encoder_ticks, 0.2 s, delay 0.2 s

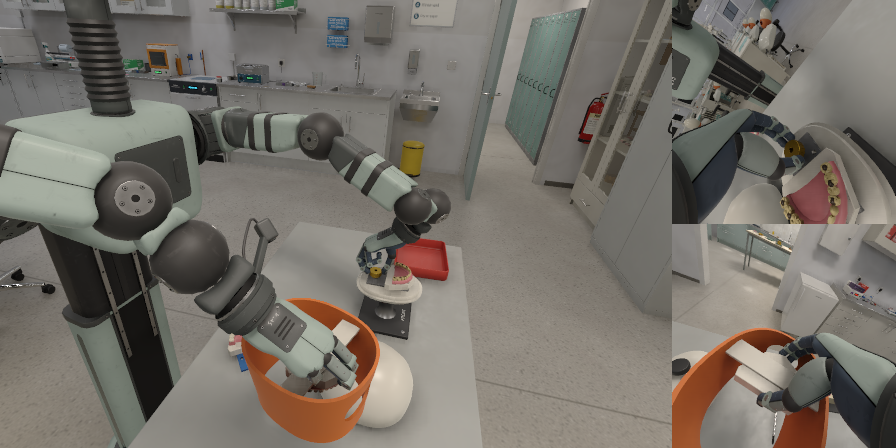R joints 139 41 38 116 32 9 -1, 544 -163 1101, 8 42 -91, 98 -20 0, 54, tips 12 6 104, 19 74 105, 5 72 105, -8 37 47. L joints 102 -4 6 44 68 -97 128, 502 219 977, 1 -1 -100, 98 20 0, 22, tips 14 -23 104, 21 -56 105, 6 -58 105, -8 -37 47. Torso joints 804. Base. Camera 665 -438 1448, -33 82 -47, 92 40 4
3633,2516,2480,3369,2416,2150,2035,54,12,6,104,19,74,105,5,72,105,-8,37,47,3210,2004,2114,2553,2822,946,3504,22,14,-23,104,21,-56,105,6,-58,105,-8,-37,47,804,0,0,2048

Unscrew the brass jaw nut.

3636,2517,2480,3371,2417,2149,2036,39,15,34,99,17,59,104,5,59,103,-8,37,47,3228,2003,2119,2574,2829,950,3488,24,13,-22,104,21,-57,105,6,-60,105,-8,-37,47,804,0,0,2048
